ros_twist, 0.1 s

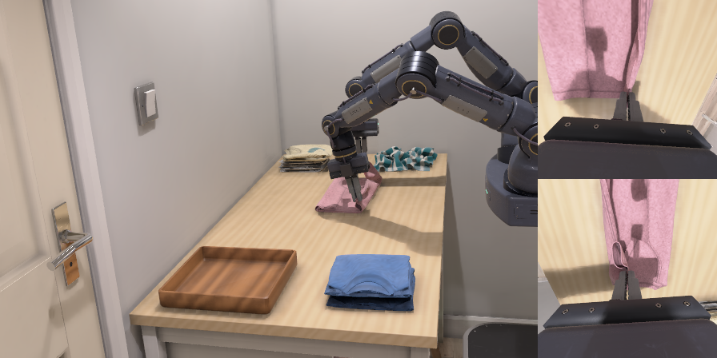R 552 -112 100, -3 0 -100, 100 0 -3, 3. L 536 123 44, -21 0 -98, -98 0 21, 3. Base. Camera 257 1844 634, 29 -91 -28, -96 -28 -8

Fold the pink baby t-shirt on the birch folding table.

right_twist: {linear: {x: 0.095, y: 0.000, z: -0.056}, angular: {x: 0.00, y: 0.13, z: 0.00}}
right_gripper: {position: 0.005}
left_twist: {linear: {x: 0.025, y: 0.003, z: -0.012}, angular: {x: 0.02, y: 0.22, z: 0.00}}
left_gripper: {position: 0.000}
cmd_vel: {linear: {x: 0.000, y: 0.000}, angular: {z: 0.00}}
